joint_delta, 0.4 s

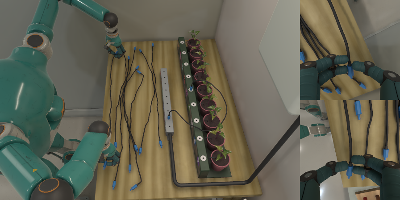R joints 132 77 -113 137 -84 64 -94, 353 -197 52, -4 -1 -100, 99 -11 -4, 5, tips 0 -12 129, 12 10 130, -12 11 131. L joints 104 111 -93 120 96 -72 -3, 384 440 54, -1 4 -100, -84 54 3, 6, tips 0 12 129, 12 -11 130, -12 -11 131. Torso joints 399. Base. Camera 504 -645 1009, 4 62 -78, 100 -7 -1

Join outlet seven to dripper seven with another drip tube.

R508573543424612493422495t500506497i500496498m500494497 L536432548342624407595494t500496498i500502499m500505497 B500500500
